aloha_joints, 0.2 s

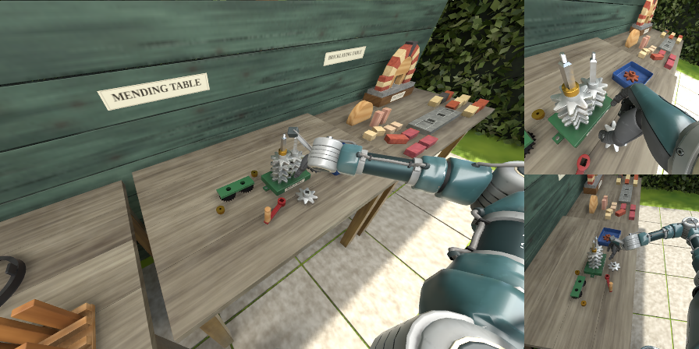R joints 89 79 -97 117 42 -71 118, 544 -363 130, 37 20 -91, 49 -87 1, 37, tips 15 11 125, 15 82 125, 7 43 74, -10 40 66, -21 39 60. Torso joints 625. Base. Head -23 42. Camera 129 -37 573, 68 -28 -68, -39 -92 0
[1.551, 1.372, -1.692, 2.039, 0.734, -1.247, 2.057, 0.38, 0.015, 0.011, 0.125, 0.015, 0.082, 0.125, 0.007, 0.043, 0.074, -0.010, 0.040, 0.066, -0.021, 0.039, 0.060, 0.625, 0.000, 0.000, 0.000, -0.395, 0.740]

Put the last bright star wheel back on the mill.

[1.487, 1.481, -1.722, 2.040, 0.713, -1.002, 1.924, 0.38, 0.016, 0.012, 0.125, 0.015, 0.082, 0.125, 0.007, 0.044, 0.074, -0.010, 0.040, 0.065, -0.021, 0.039, 0.060, 0.625, 0.000, 0.000, 0.000, -0.396, 0.740]
